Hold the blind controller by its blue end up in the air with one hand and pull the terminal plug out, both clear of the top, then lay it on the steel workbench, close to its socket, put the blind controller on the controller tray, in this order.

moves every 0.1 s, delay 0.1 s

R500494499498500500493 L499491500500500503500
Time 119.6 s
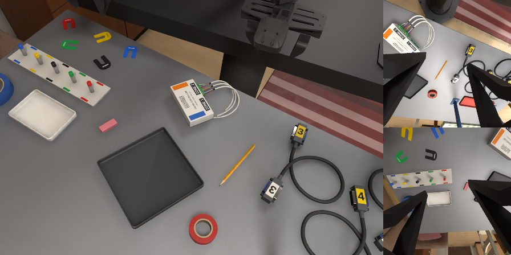C558 R451611389500600501592501462066 L549615367502600500592498461066

R511497498495503501500 L495490498502501507500
R528502497491508504500 L488490495505504514500
R545511497489513506500 L482494491508506520500
R556518496489513507500 L478498488511506523500
R557522496489513507500 L476504488512506524500
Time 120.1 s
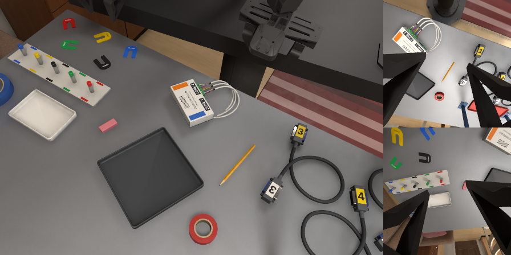C558 R460615389496600496587502451059 L545618366491599506589511456066

R555524495490514507500 L476510489513506523500
R556525494490514507500 L476512491513506522500
R557524492490514507500 L477512492514506521500
R558523493489514508500 L477514491514506520500
R558522493489514508500 L476513491514505520500
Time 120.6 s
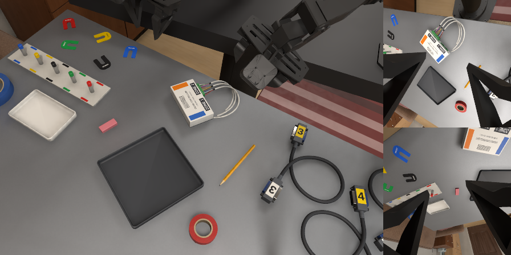C558 R485627389482597485572502430059 L536625361461588527573547451066

R559521493489514507500 L475512489513505521500
R558521492489514507500 L473510489513505521500
R557522492490514507500 L474510488513505521500
R557523492490515507500 L474510488514505521500
R550529491491513507500 L474510487514506522500
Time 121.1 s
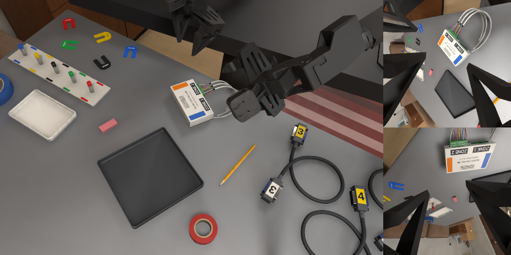C558 R506637389470593478556498417059 L528633357445571543554570453066

R540537489492511505500 L474513488514506522500
R521540488494507504500 L476513489513506520500
R503538489 L478511490511505518500
R494527490498502501500 L482505492508503514500
R494514492
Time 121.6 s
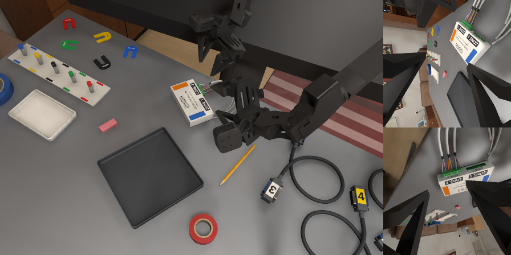C558 R517655387461589475545495411059 L520643353434545559527589463066

L492492496502500506500
hold
hold
R502502495499500499500
R504509489499501498500
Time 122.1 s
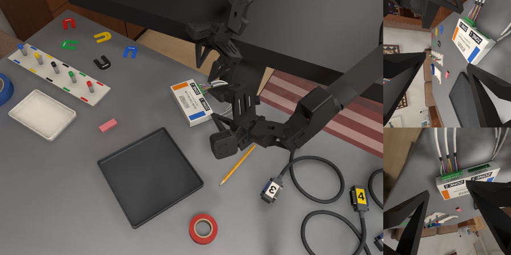C558 R515657386460589476544495410059 L519644353433542560525590465066

R504516485
R504519483498502497500
R500520485499502498500
R495519489
R493514492
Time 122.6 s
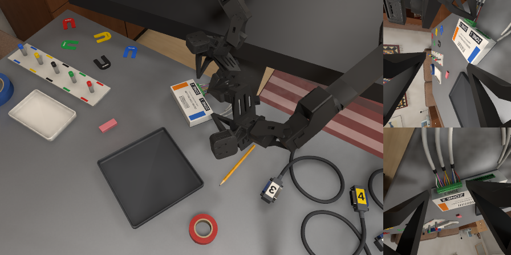C558 R515666383460589478543496410059 L519644353433542560525590465066

R492508493499500499500
R493503495
hold
hold
hold
R499497497499499500460
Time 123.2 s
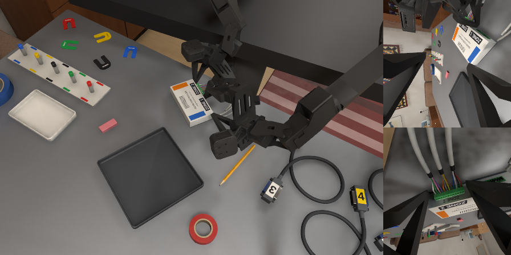C558 R513669382461589478542496409059 L519644353433542560525590465066

R499497497499499500460
R499497497499499500460
R499497497499500500460
R500495497498500499490
R502487494494499497490
R504479492489498494490
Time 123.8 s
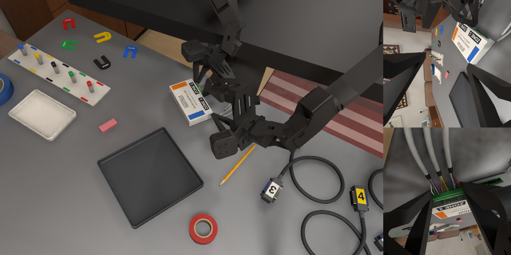C558 R513669382461589477543496410042 L519644353433542560525590465066

R505476490484496491500
R505474487480495488500
R505473486477493487500
R505474487476492487500
R505475489477492488500
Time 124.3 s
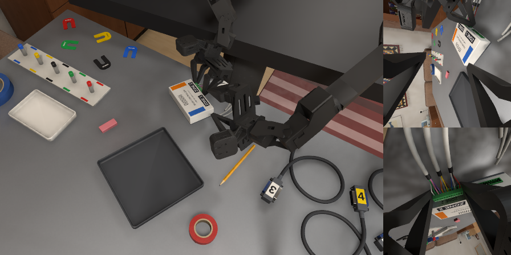C558 R513668380471588462545477414042 L519644353433542560525590465066

R506477491480492489500
R507478492485493491500
R507479493489494494500
hold
hold
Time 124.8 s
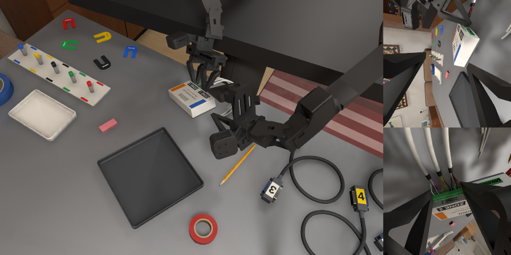C558 R513666379485580442546454424042 L519644353433542560525590465066

R507481495496498497500
L494497499
L491511504500498501500
L486523510
L481527518501497500500
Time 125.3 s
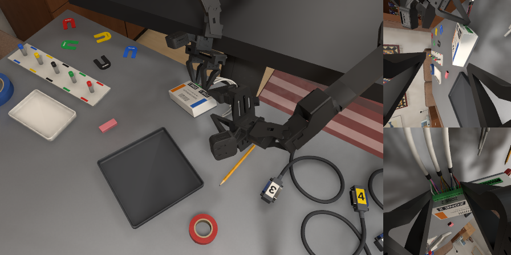C558 R513665379486580441547453425042 L518646353432542560525590465066

L479523524
L479514524
L483505518
L488497509
hold
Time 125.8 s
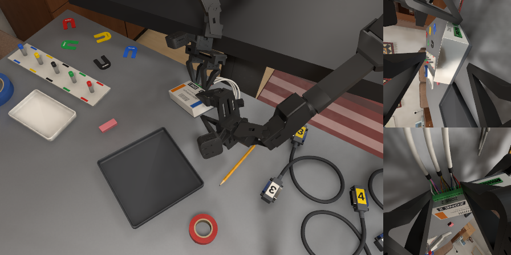C558 R513665379486580441547453425042 L513658361432543560528590467066

hold
hold
L494489497499499503460
L494489497499499503460
L494489498499500503460
L494489498499500503471
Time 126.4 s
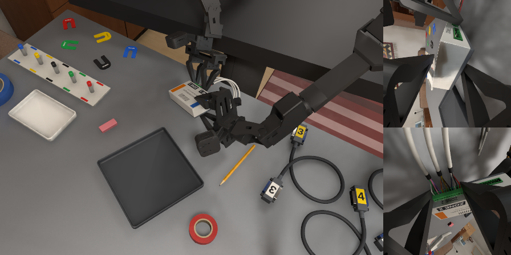C558 R513665379486580441547453425042 L512659362432543559528590467029

hold
hold
R505475494 L495478498
R503464494497500498500 L496457498499500504500
R503450493 L496438498
R504436491495501497500 L497424498497501506500
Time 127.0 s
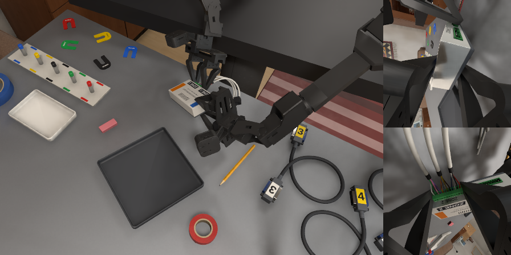C558 R513663379486580442548454425042 L512657362432543559530590469029

R505434490 L497424498
R504439491 L498430499
R504450493 L497442501
R503462494 L497455502
hold
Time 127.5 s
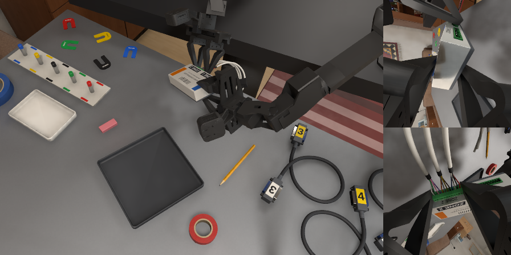C558 R513647378486579441548453426042 L512639361432543559529590467029

hold
hold
R509481500494493500500 L490480496499502504500
R516483506493486503500 L484486492500503502500
R521485511493481505500 L480489490
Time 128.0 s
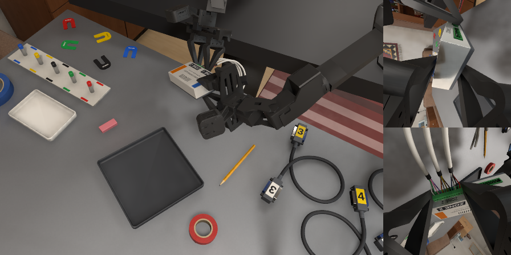C558 R512646378486578439549452427042 L511638361433543560528590466029

R528486514494478506500 L483491489501501501500
R531483512494480504500 L488485488
R531482510495485502500 L493479487499498504500
R526486508498494498500 L498473486498496506500
R522490508501503494500 L501469485497495507500
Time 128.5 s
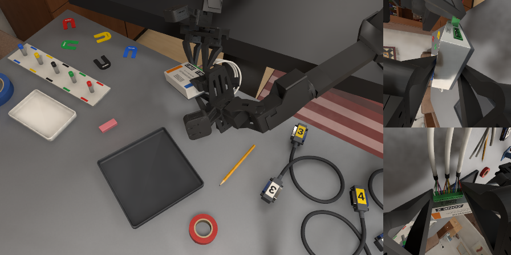C558 R511647379488576436559453434042 L508639362436544564529590467029

R518492507502511491500 L504467484496494508500
R513493504503517489500 L505465482495493509500
R510495503504519489500 L505468481496493508500
R508495502505521489500 L504469481497493507500
R505495500504521490490 L502469481498493507500
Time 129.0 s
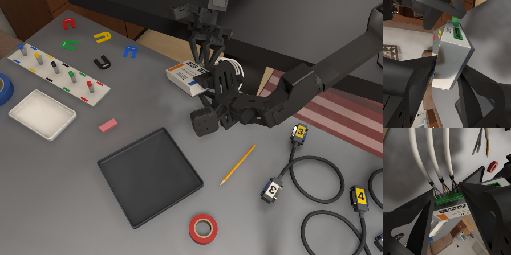C558 R514646381484581444540453421039 L510638363433544560528590466029

R504495499504520490490 L500469481
R501496498502517492490 L500469482498494507500
R500495498 L498470482
R503490498497503498500 L495477483498497505500
R507485498495492501500 L490485484499499503500
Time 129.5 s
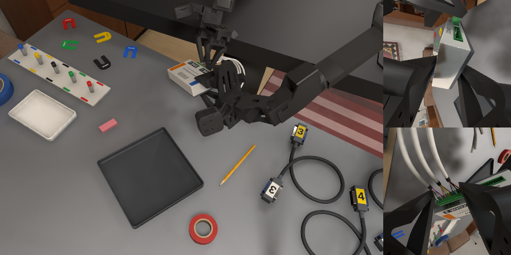C558 R516646382481585450525455414038 L511639363431543558529590467029

R513484499492484504500 L486487483499501503500
R520484503492477507500 L484490484501501502500
R525483506491473508500 L485488484500501502500
R528481508492472507500 L488487484500501502500
R527481509493478504500 L491486485
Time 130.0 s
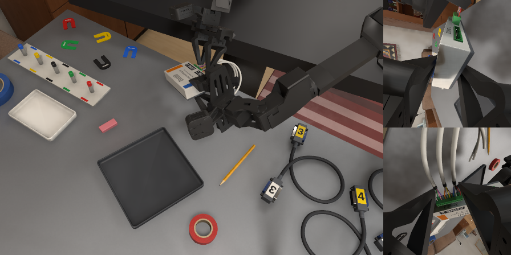C558 R515646381483579442544453424037 L507639362434544561529590467030

hold
R525482508496489499490
L496485484
hold
hold
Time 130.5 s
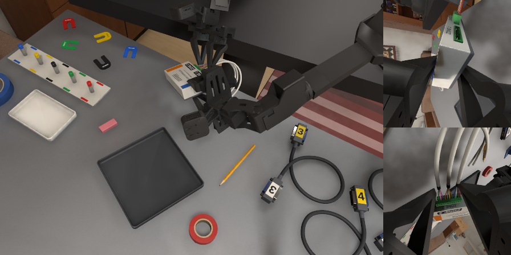C558 R515647381486577438553453429036 L506639362436544563529590467029

hold
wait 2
R514482501497494497500 L503478487498495506500
R505482495497496496500 L508471491497494508500
R502481493 L509468491496494508500
L505466492
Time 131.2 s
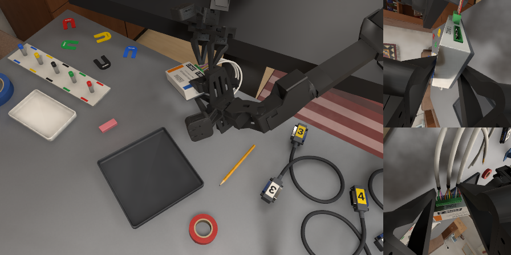C558 R517646381489578438555453431036 L508639361433543560528590467029

R497482493497501497500
hold
hold
hold
hold
R496484493497503497523
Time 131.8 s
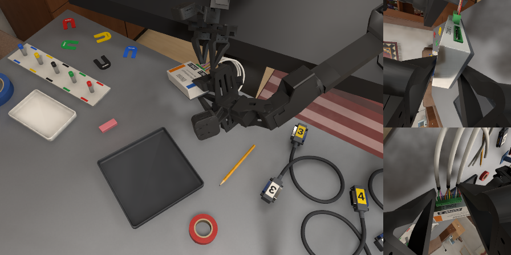C558 R517646381490578438556453432036 L509639361432543559529590468029

hold
hold
hold
hold
R502482494499502494500
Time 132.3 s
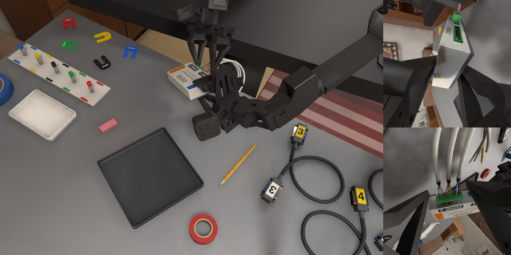C558 R515646380489578438555453431059 L509639361432543559529590467029

R502481491501503489500
R499480488503505486500
R496479486503507484500
R495480488503507485500
R497480489502506487500
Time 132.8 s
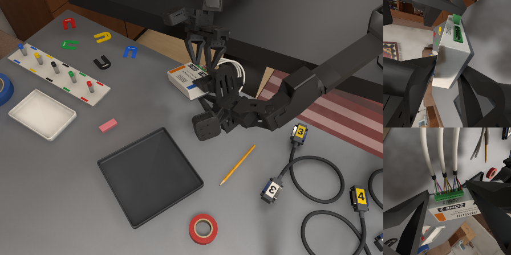C558 R513646379494583445546454424059 L509639361432543559529590467029

R500480491500504490500
hold
hold
R499488492499502498500
R497495492501502500500
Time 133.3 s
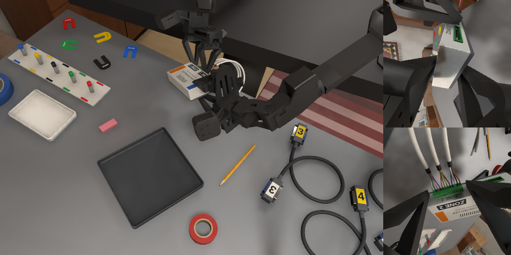C558 R512646378497587450539455420059 L509639360431543559529590467029

R496497492
hold
hold
hold
R496496494499502499460
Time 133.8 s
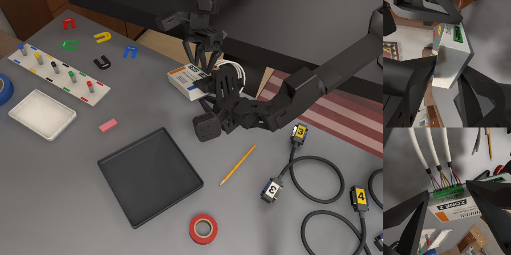C558 R512646378497587451539456419059 L510639360431543558528590467029

R496495494499502499460
R496495494499502499460
R496496495499502500460
R496496495499502500460
R496496495499502500460
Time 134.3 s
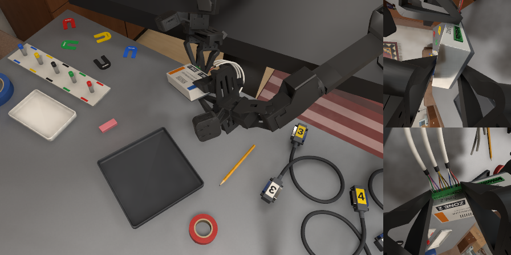C558 R512646378497587451539456419043 L510639360431543558528590466029

hold
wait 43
R497495496 L496472499
R503492501497498500500 L492478496500500504500
R510488505496494501500 L489485492500501502500
R516488509495491502500 L485486490501501502500
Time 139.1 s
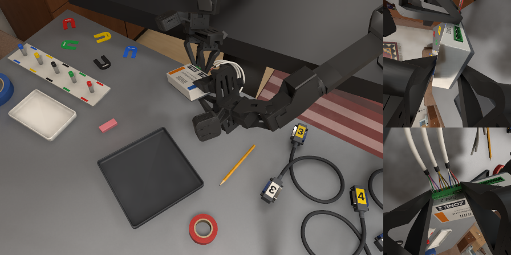C558 R512647377496587450539456419042 L509639360432544559528590465029

R521487512495488503500 L485487488502500501500
R525485511 L488485486
R527484510496489500500
hold
hold
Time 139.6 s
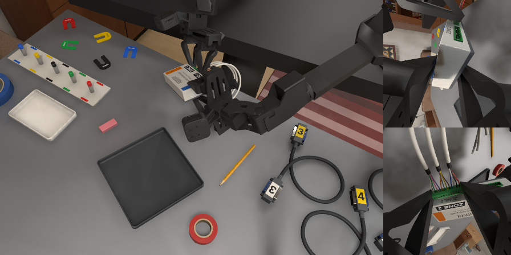C558 R510648378494586449543456421042 L506640361435544562529590466029

hold
hold
hold
R530483510496487499500 L494483483
R532483511496484500500 L493483483500497504500
hold
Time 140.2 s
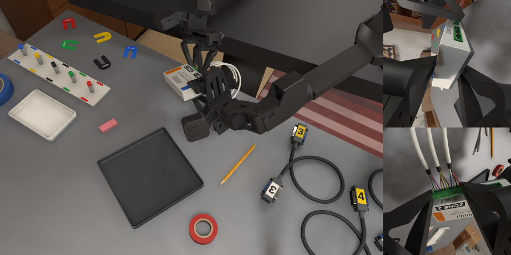C558 R510648378494586449545456422042 L506640361435544562528590466029

R532482510496486500500
L495482481499496504500
hold
R532482510
L497481480499495504500
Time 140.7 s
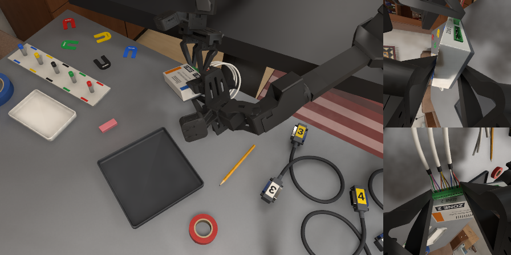C558 R510648378495585448547456423042 L505640361436544563528590466029

R534486510498491496500 L502471471499491507500
R534490509501494492500 L509462461499486509500
R532494510503500490500 L511456453497484511500
R526496510504507490500 L508454445497484510500
R519499510504512491500 L505455441498485509500
R513502511505515492500 L503456438498485509500
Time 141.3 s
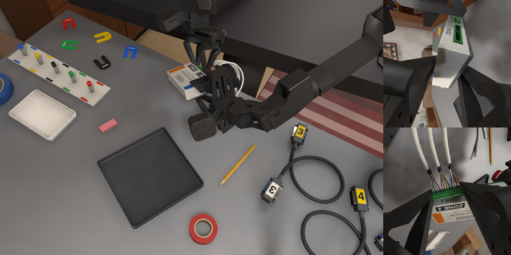C558 R513647379499587451544456421042 L508640361432543559528590468030

R512503511506517491500 L503457438
R513502510505516492500 L503455438497486509500
R512501510504513493500
hold
hold
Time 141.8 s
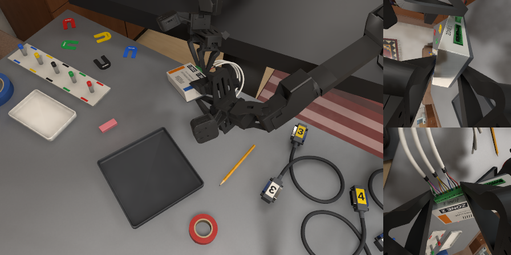C558 R514648380497590456527459413042 L508641361430542558530591470029

R511499508 L503454442
R508497505501503498500 L503467458497492506500
R504494501499502498500 L502479476499495504500
R501492498498501499500 L500484489500498503500
R499490495 L498486498500500503500
